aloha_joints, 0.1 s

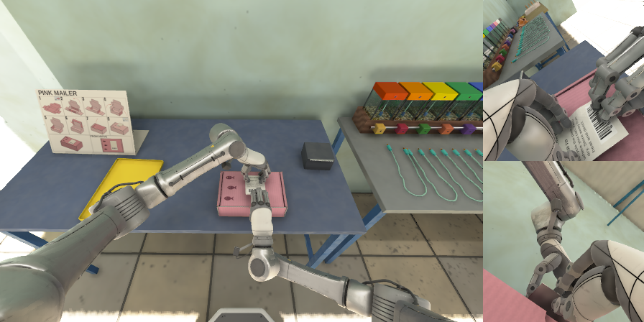R joints 14 22 -67 79 -101 -76 124, 534 -52 107, 97 -1 -24, 24 1 97, 0, tips 17 43 134, 25 57 135, 7 57 135, -11 53 131. L joints 45 18 -47 88 64 -70 -28, 605 -51 97, -3 0 -100, -7 100 1, 32, tips 15 -26 134, 25 -74 135, 7 -74 135, -11 -75 131. Torso joints 832. Base. Head 0 48. Camera 134 -1 729, 67 0 -74, 0 -100 0
[0.783, 0.315, -0.829, 1.538, 1.121, -1.221, -0.491, 0.31, 0.015, -0.026, 0.134, 0.025, -0.074, 0.135, 0.007, -0.074, 0.135, -0.011, -0.075, 0.131, 0.237, 0.382, -1.163, 1.381, -1.766, -1.327, 2.163, 0.00, 0.017, 0.043, 0.134, 0.025, 0.057, 0.135, 0.007, 0.057, 0.135, -0.011, 0.053, 0.131, 0.832, 0.000, 0.000, 0.000, 0.000, 0.837]

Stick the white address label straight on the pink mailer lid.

[0.774, 0.309, -0.835, 1.524, 1.115, -1.205, -0.505, 0.31, 0.014, -0.026, 0.133, 0.025, -0.074, 0.135, 0.007, -0.075, 0.135, -0.011, -0.075, 0.131, 0.239, 0.381, -1.162, 1.376, -1.765, -1.326, 2.166, 0.00, 0.015, 0.046, 0.133, 0.025, 0.056, 0.135, 0.006, 0.056, 0.135, -0.011, 0.054, 0.131, 0.832, 0.000, 0.000, 0.000, 0.003, 0.836]
